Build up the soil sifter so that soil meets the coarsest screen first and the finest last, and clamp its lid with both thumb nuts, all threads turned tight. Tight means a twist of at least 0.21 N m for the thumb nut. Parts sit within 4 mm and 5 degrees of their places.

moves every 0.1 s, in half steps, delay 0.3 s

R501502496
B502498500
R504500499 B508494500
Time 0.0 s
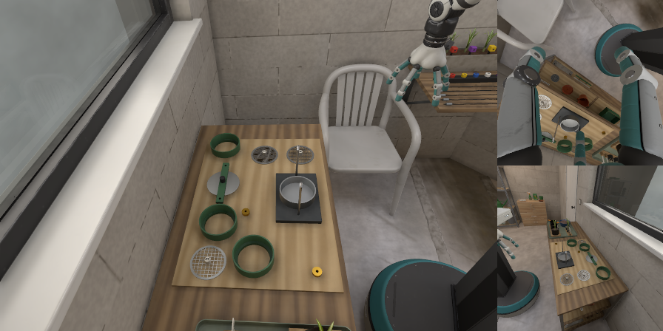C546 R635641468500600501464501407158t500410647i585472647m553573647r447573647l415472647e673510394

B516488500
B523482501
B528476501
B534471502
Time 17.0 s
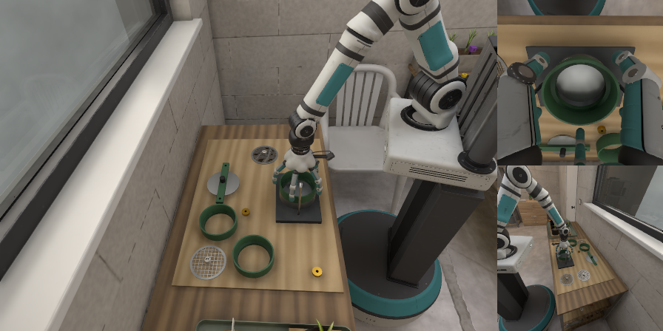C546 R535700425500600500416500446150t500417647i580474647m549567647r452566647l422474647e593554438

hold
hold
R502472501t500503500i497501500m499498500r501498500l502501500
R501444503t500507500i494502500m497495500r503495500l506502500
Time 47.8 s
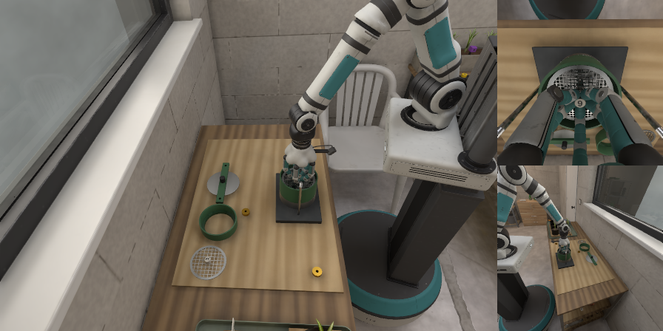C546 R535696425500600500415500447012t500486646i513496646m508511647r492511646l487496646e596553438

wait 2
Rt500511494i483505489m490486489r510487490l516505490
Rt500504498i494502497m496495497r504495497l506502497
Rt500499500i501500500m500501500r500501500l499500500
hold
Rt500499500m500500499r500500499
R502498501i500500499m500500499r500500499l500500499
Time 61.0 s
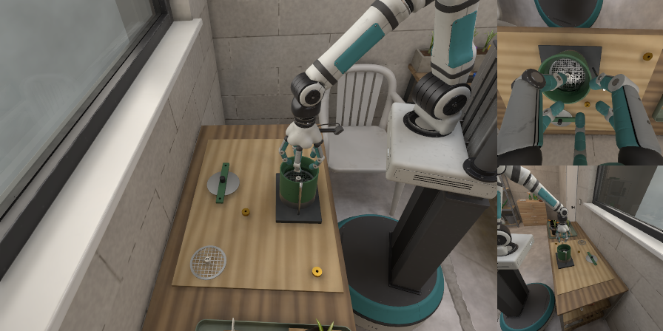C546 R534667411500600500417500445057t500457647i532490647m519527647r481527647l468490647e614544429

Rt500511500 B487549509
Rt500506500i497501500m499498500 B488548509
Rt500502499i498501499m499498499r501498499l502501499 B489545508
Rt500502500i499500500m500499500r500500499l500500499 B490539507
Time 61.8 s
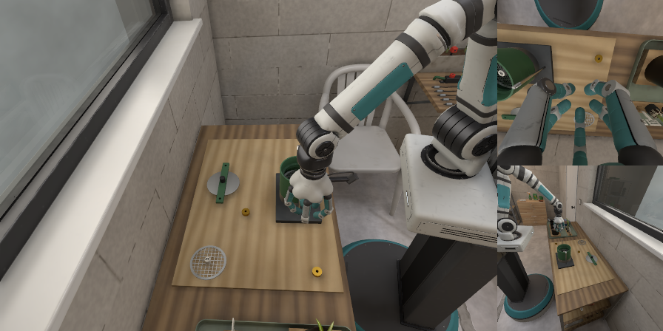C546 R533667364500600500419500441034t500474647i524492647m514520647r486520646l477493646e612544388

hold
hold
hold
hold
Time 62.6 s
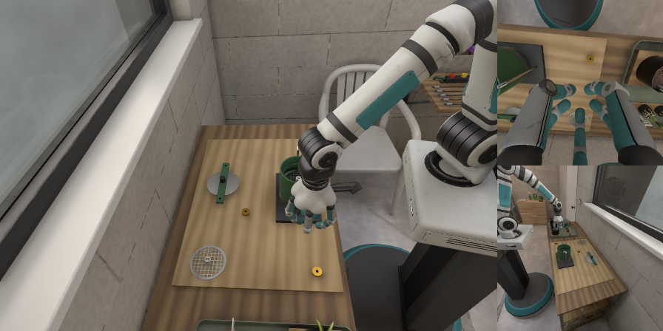C546 R533667360500600500420500440033t500475647i523492647m514520647r485520646l476493647e611544384

R454522504500502500500
R434534503
R420540505
R415544507499502502500
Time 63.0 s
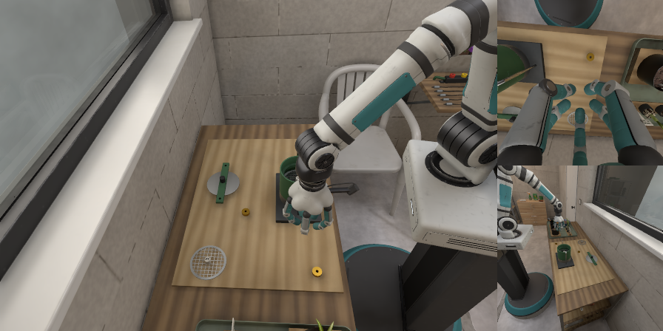C546 R528670360500600500419500441033t500475647i523492647m514520647r485520646l476493647e606546382

R413546506499504502500
R413544506
R414544505499502502500
R414544505499502502500
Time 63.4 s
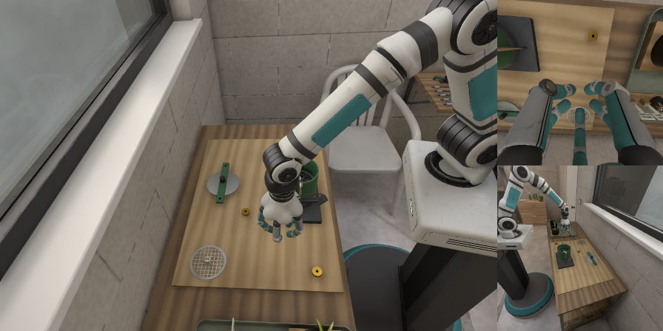C546 R510680361501600500418501442033t500475647i523492647m514520647r485520646l476493647e588555379

R413544506499502502500
R413544506499502502500
R414544505501504503500
R414544505
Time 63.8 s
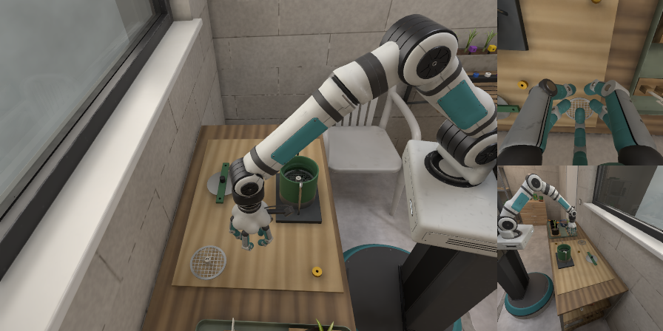C546 R490690361501600500417501444033t500475647i523492647m514520647r485520646l476493647e571568378

R416544505499502502500
R420544506499502502500
R427542505499502502500
R440538503499502502500
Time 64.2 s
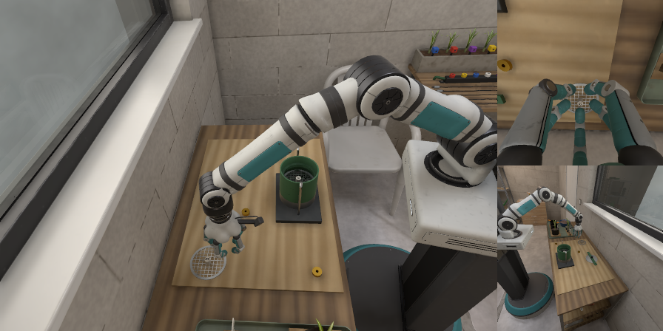C546 R470700362501600500416501445033t500475647i523492647m514520647r485520646l476493647e558587377

R457534502
R478528501
R495522502
R501512503
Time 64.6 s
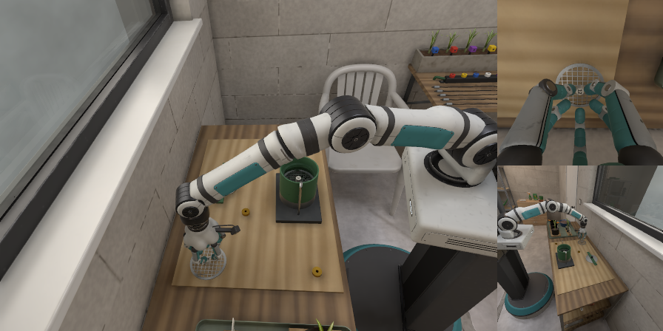C546 R457710362501600500416501446033t500475647i523492647m514520647r485520646l476493647e550607377

hold
hold
hold
hold
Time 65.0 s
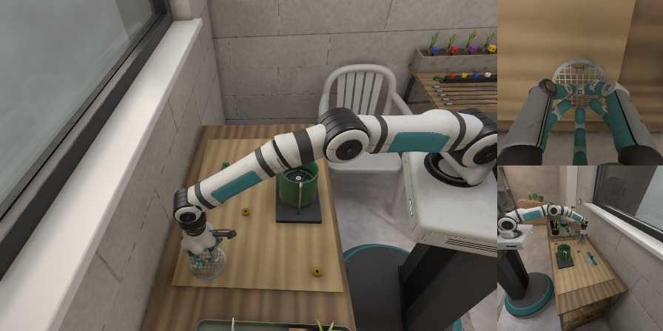C546 R456713362500600500416500446033t500475647i523492647m514520647r485520646l476493647e549611377

R504506501
R506518502
R506526502
R504528501
R504522501
R502512501
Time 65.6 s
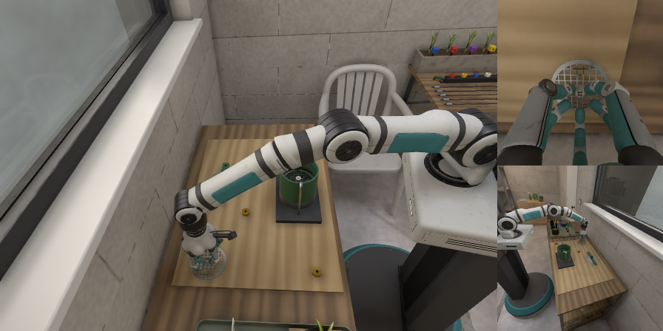C546 R456716363500600500416500446033t500475647i523492647m514520647r485520646l476493647e548613377

R502504501
hold
hold
hold
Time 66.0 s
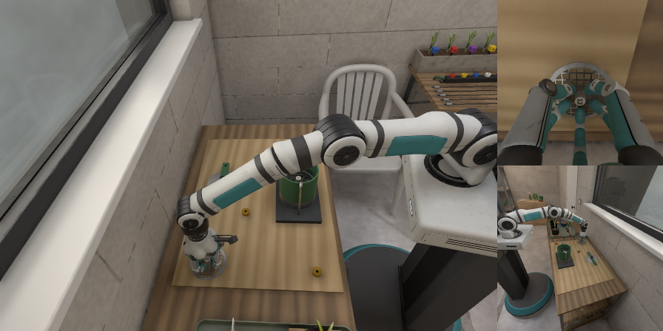C546 R456720362500600500416500446033t500475647i523492647m514520647r485520646l476493647e548616377

Rt500504500i496502500m498497500r502498501l504501500
Rt500505500i495502500m497496500r502497501l506502500
Rt500505500i494502500m497496500r503496500
Rt500505500i494502500m497495500r504495500l506502500
Rt500505500i494502500m497495500r504495500l506502500
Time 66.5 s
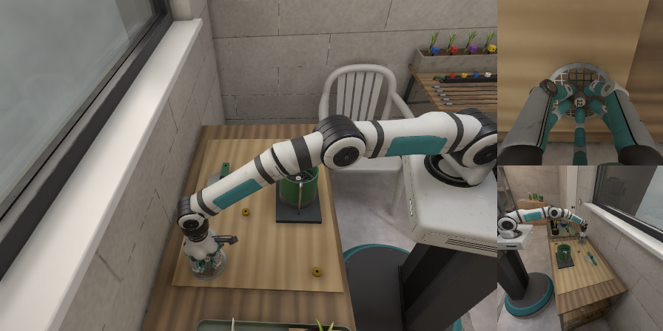C546 R456721362500600500416500446029t500478647i521493647m513518647r486519647l479493647e548616377

Rt500505500i494502500m496495500r503495500l506502500
Rt500505500i494502499m496495499r504495499l507502499
Rt500500499i498500499m499499499r504495499l502500499
Rt500504497i492502495m495494496r504495496l509502495
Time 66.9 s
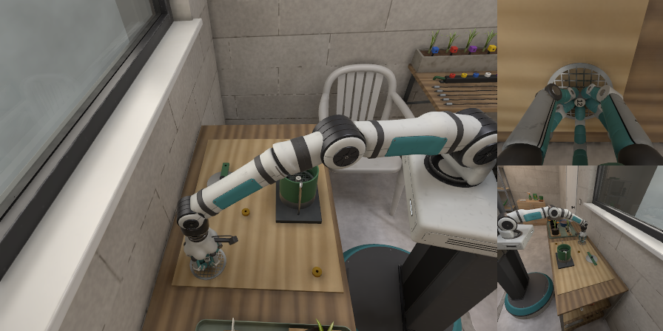C546 R456721362500600500416500446017t500484647i515495648m510513647r490513647l485496648e548616377

Rt500511494i483505490m490487491r509488491l517505490
Rt500517491i476508484m486481485r513483486l523508484
Rt500516490i476508483m486481484r513482485l524508483
R505488504i476507484
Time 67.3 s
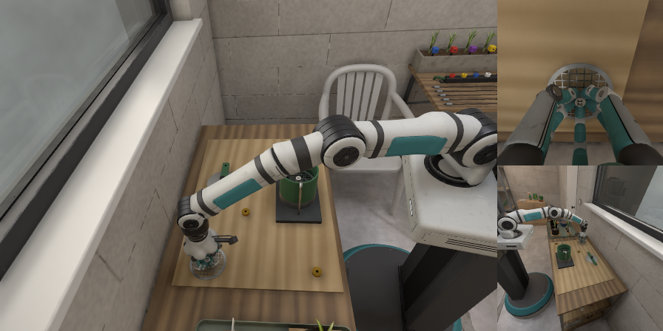C546 R456721362500600500416500446013t500485646i514495647m509512647r492512647l486496648e548616377

R508476507t500515491
R518464515m487481485r513482486
R534456524
R550450538
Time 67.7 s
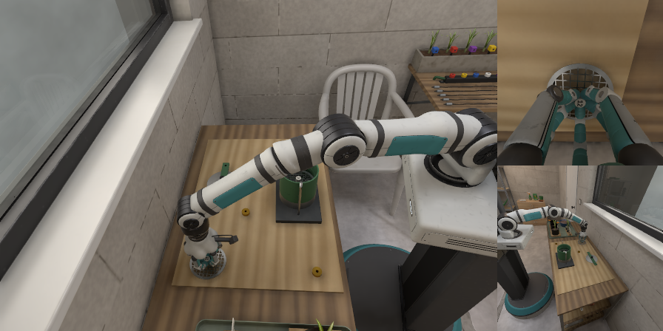C546 R457719363500600500416500446012t500486646i514496647m508511646r492511646l487496647e548613377

R564444549
R570444554
R572446554
R572448554
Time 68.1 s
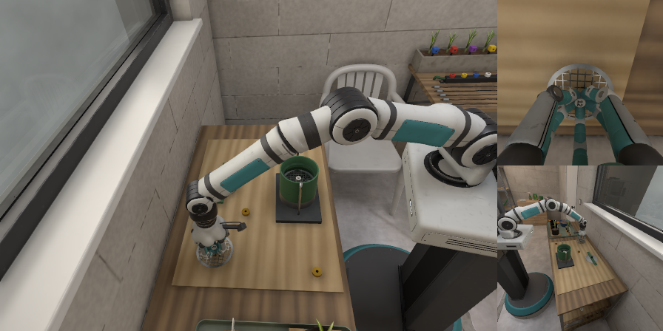C546 R466709371500600500416500446012t500486646i514496647m508511646r492511646l487496647e554594381

R572448556
R574448557
R574448557
R572450556
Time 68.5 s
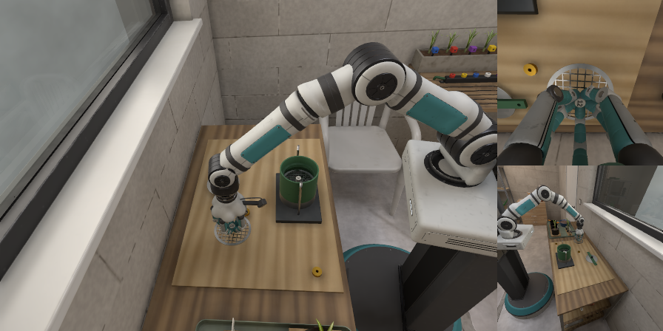C546 R481698383500600500416500446012t500486646i514496647m508511646r492511646l487496647e564575387

R572450556
R574448557
R574448557500502500500
R572450556
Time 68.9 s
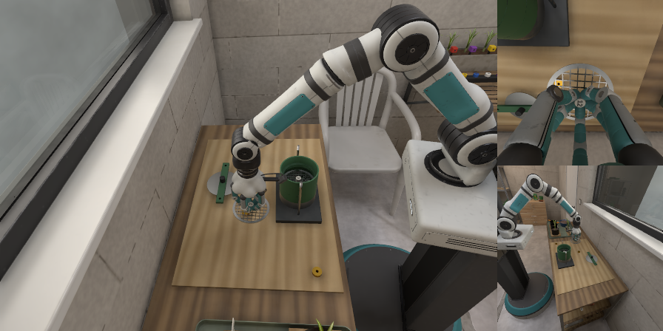C546 R497687395500600500416500446012t500486646i514496647m508511646r492511646l487496647e578562393

R572450556i476506484m488480485
R572450556
R574450557
R576458557
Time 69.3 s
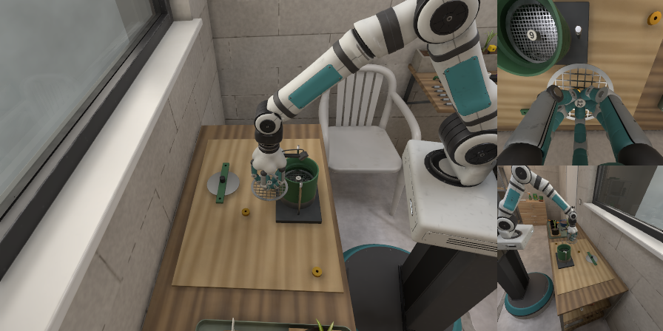C546 R512677407499600500415499447012t500486646i513496647m508511646r492511646l487496647e593551396

R577470560
R567494552
R547526537
R526544522
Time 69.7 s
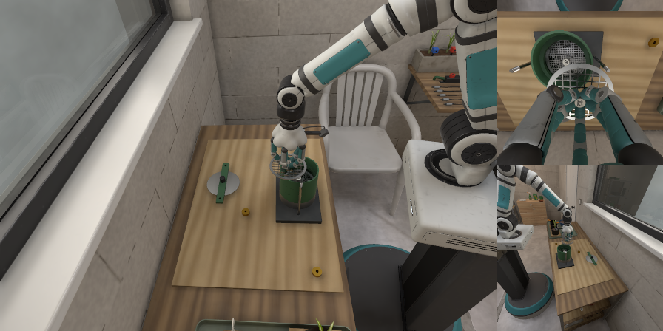C546 R528668420499600499415499447012t500486646i513496647m508511646r492511646l487496647e608545398

R512544508
R504534501
R502522501
R504512501
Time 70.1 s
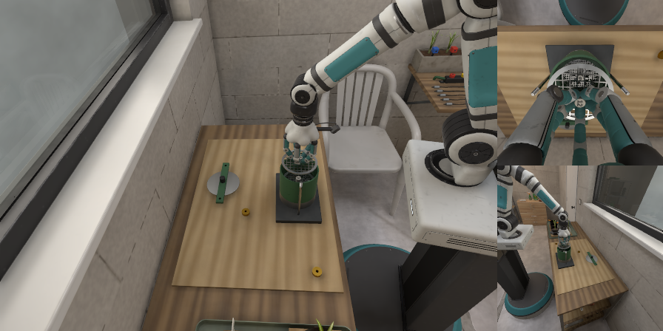C546 R535676425500600500415499447012t500486646i513496647m508511646r492511646l487496647e607546400

hold
hold
hold
R503500499
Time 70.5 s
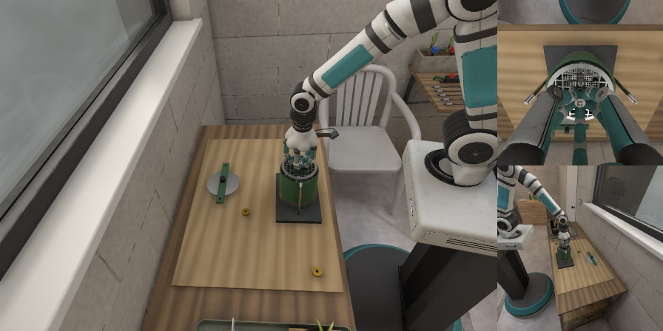C546 R535679425500600500415500447012t500486646i513496647m508511646r492511646l487496647e605546401

R503502497
R503508499
R502516501
R502524501
R502528501
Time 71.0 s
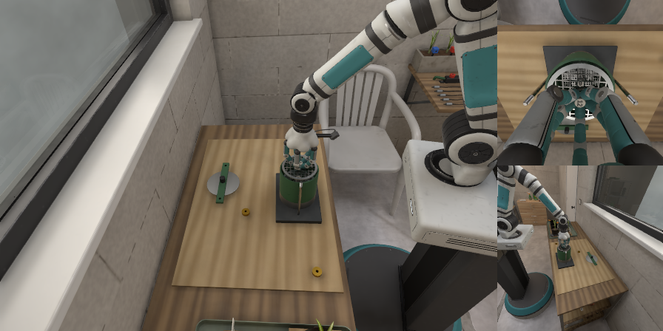C546 R535680425500600500415500447012t500486646i513496647m508511646r492511646l487496647e604547401

R502526501
R502522501
R502518501
R502512501
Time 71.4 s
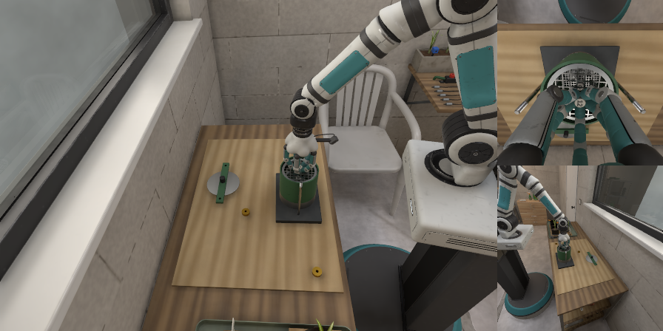C546 R535685425500600500415500447012t500486646i513496647m508511646r492511646l487496647e600549402

R504506501
hold
hold
hold
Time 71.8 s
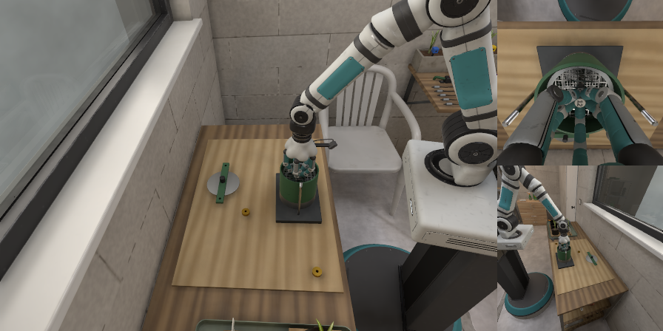C546 R535689425500600500415500447012t500486646i513496647m508511646r492511646l487496647e598550403

R502498501t500512494i481504489m491485490r509487491l518506489
Rt500504498i493501497m497495497r503495497l507502497
Rt500499500i501500500m500501500r500501500l499500500
R502498501
Rt500499499m500500499r500500499
R502498501i500500499m500500499r500500499l500500499
R502494501t500497499i502499499m502502499r498502499l498499499
R502488501t500493500i507497499m505506500r496506500l492497499
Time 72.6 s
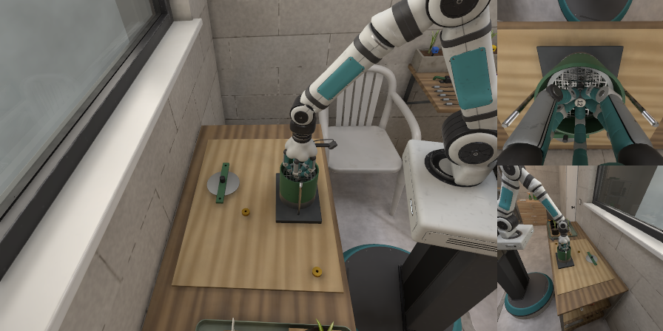C546 R535689425500600500415500447016t500484646i516495648m509513647r491513647l485495648e598550403

R504478501t500490500i510496499m506508500r494508500l489496499
R500466500t500492501i509497500r495507501l491497500
R485454506m503504500
R466452512i502499500
R440468520
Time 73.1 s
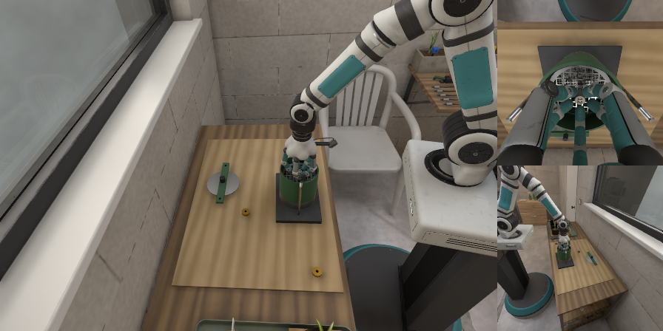C546 R535686425500600500415500447032t500475646i522493646m514519646r486519646l477493646e601548402

R419486527
R409504530
R409516530
R412522529
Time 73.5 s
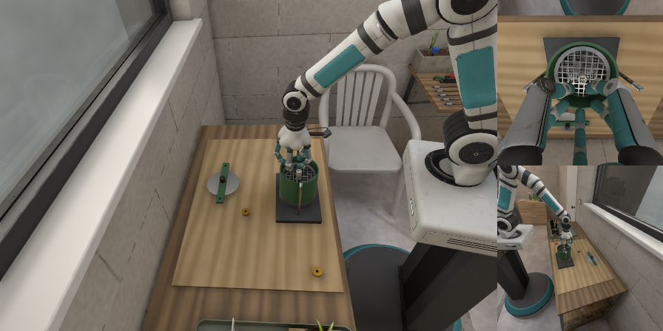C546 R525678428500600500415500447038t500473647i526491646m516521646r485521647l474492647e597550403

R413522527
R414522528
R414522530
R412524529
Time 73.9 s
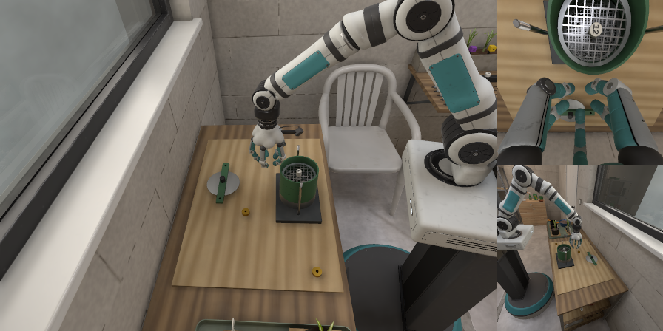C546 R504682434500600500415500447038t500473647i526491646m516521646r484521647l474492647e581561408

R413526527
R414530528
R419534527501498503500
R428544524
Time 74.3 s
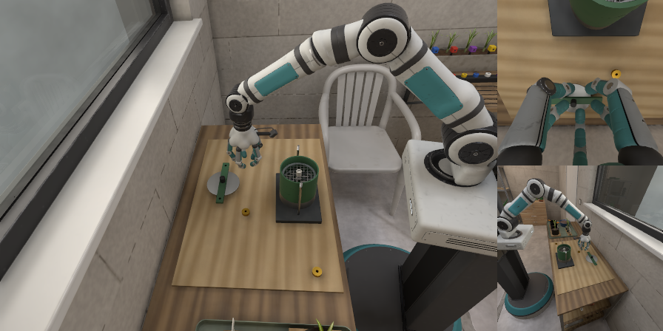C546 R485687440501600500415500447038t500473647i526491646m516521646r484521647l474492647e567576413

R440552520
R465554511
R485550506
R497538501
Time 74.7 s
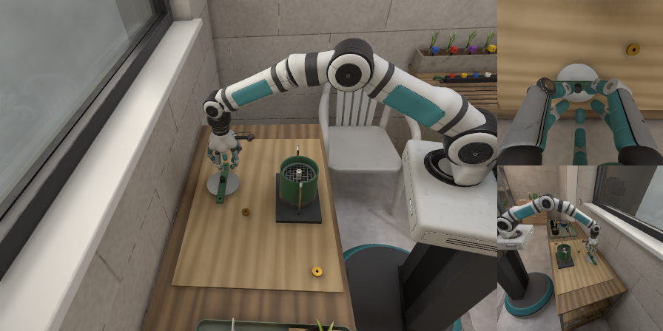C546 R467696445500600500416500446038t500473647i526491646m516521646r484521647l474492647e556597416

R502528501
R502512501500500500500
hold
R502498501
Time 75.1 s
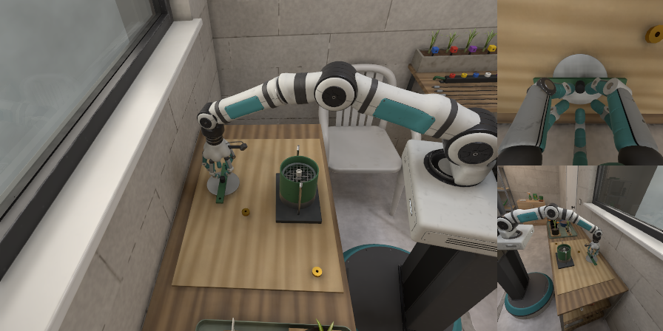C546 R464706446500600500416500446038t500473647i526491646m516521646r484521647l474492647e554605417

hold
R504500501
R504508501
R504520501
R502530501
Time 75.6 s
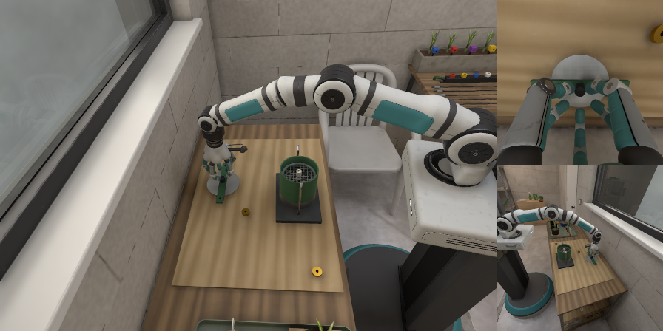C546 R463708446500600500416500446038t500473647i526491646m516521646r484521647l474492647e553606417

R502534501
R504526501
R504514501
R502506501
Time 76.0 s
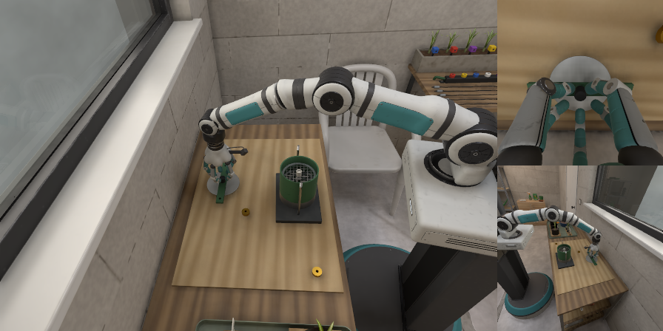C546 R464713446500600500416500446038t500473647i526491646m516521646r484521647l474492647e552610417

hold
hold
hold
Rt500504500i498501500m498498500r502497500l503501500
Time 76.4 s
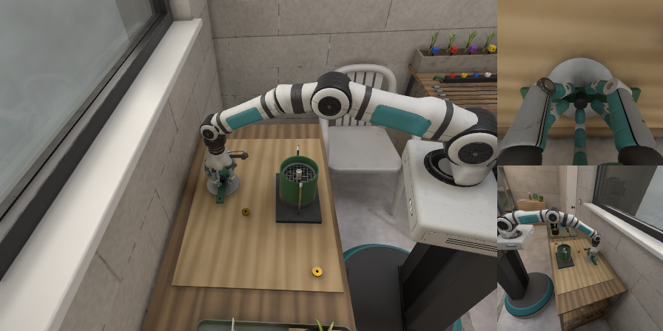C546 R464717446500600500416500446038t500473647i526491646m516521646r484521647l474492647e552611417

Rt500505500i496502500m497497500r503496500l505501500
Rt500505500m497497500r503495500
Rt500505500i496501500m497496500r503495500l505502500
Rt500505500i496501500m497496500r503495500l505502500
Rt500505500i496501501m497496500r504495500l505502500
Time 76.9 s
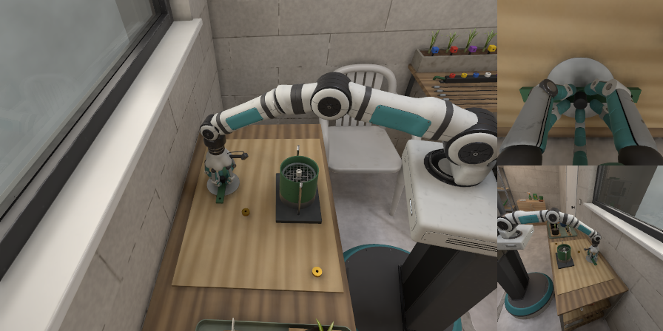C546 R464716446500600500416500446030t500477647i523493646m514519646r487518647l478492647e552611417

Rt500505500i496501501m497496500r504495500l505502500
Rt500505500i495502500m497496500r504495500l505502500
Rt500500499i494502500m500499500r501499499l505502500
Rt500502499i498501499m499498499r502497498l502500499
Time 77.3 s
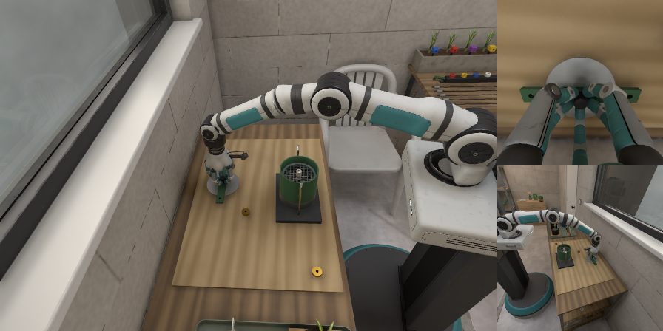C546 R464716446500600500416500446019t500482647i519494647m511515647r490513648l483495647e552611417

Rt500513493i485505491m491487491r511485489l514504491
Rt500522487i473509480m483477481r518475479l526508480
Rt500527482i465511472m478470472r523469470l534511472
Rl533510473
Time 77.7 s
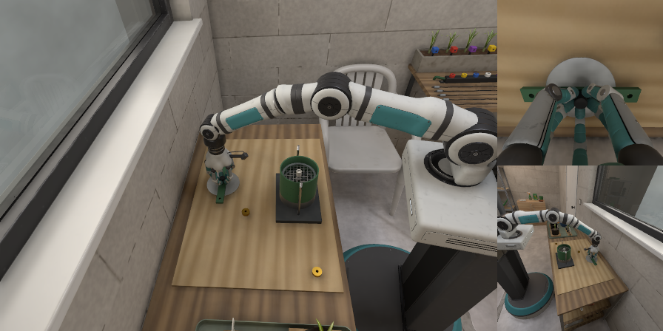C546 R464716446500600500416500446017t500484647i517494647m510514647r491513648l485495647e552611417

R502488501m480471473l532510474
R502474501
R504456499
R509438499
R516422497
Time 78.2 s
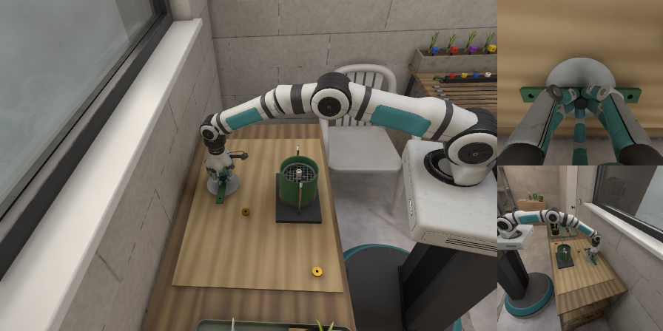C546 R463715446500600500416500446015t500485646i516494647m509513646r491511647l487496646e552610417

R530410493
R549410487
R563418481
R575432479
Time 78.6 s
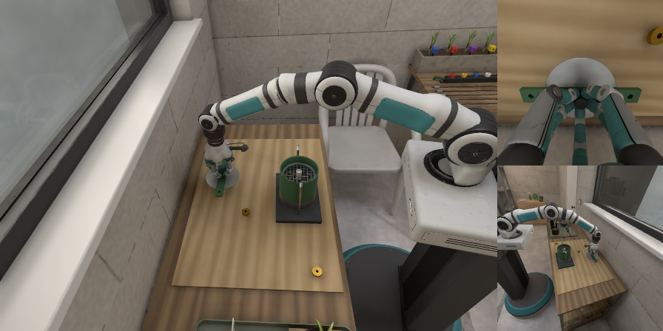C546 R466702446500600500416500446015t500485646i516494647m509513646r491511647l487496646e556596416

R582444475
R587452475
R591456474i466512472l532509474
R594458473
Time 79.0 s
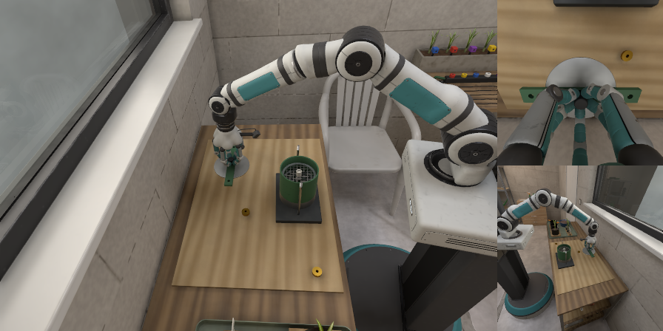C546 R480686442499600500416500446015t500485646i516494647m509513646r491511647l487496646e569574412

R592460472
R591460474
R591460474
R591462474
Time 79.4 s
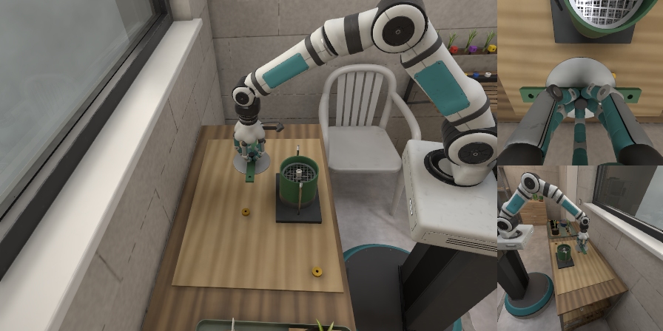C546 R499677436499600500416500446015t500485646i516494647m509513646r491511647l487496646e584558407

R592464472
R587470475
R577480478
R558496484
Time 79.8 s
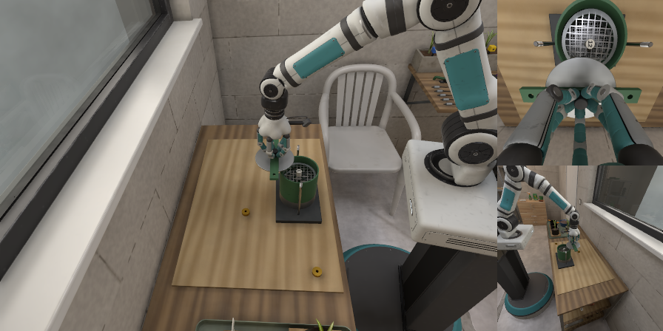C546 R519669430499600500416500446014t500485646i516494647m509513646r491511647l487496646e602548402

R535514491
R518522496r523471471l531509475
R506520500
R502510501
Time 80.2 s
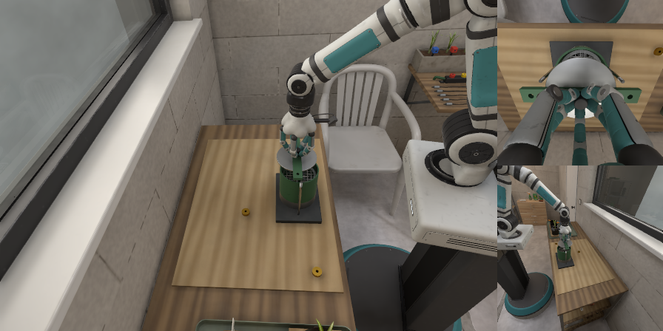C546 R534666425499600500416500446014t500485646i516494647m509513646r491511647l487496646e612544398

R502502501
hold
hold
R501500503
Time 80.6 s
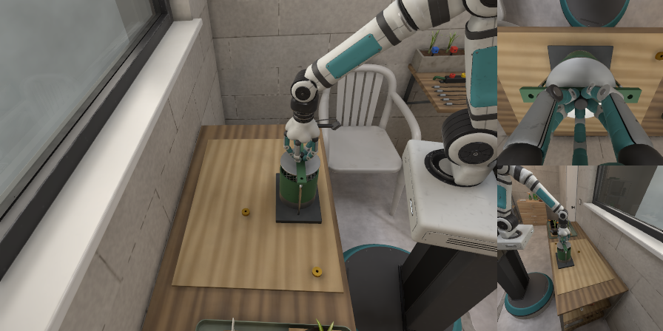C546 R535670425500600500416500446015t500485646i516494647m509513646r491511647l487496646e611544399

R501504503
R501508503
R502510501
R502512501
R504514501
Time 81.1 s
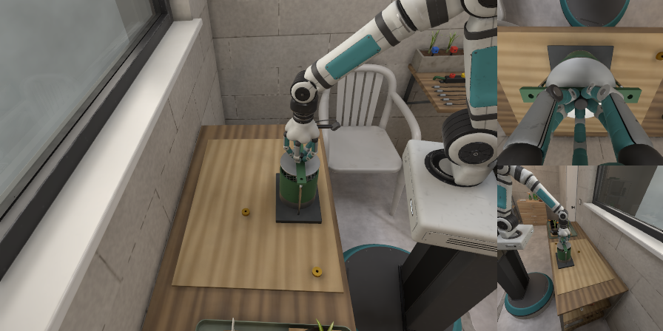C546 R535671425500600500416500446015t500485646i516494647m509513646r491511647l487496646e609545399

R504516501
R502514501i466513471m480471473r523472472
R502512501
R504512501
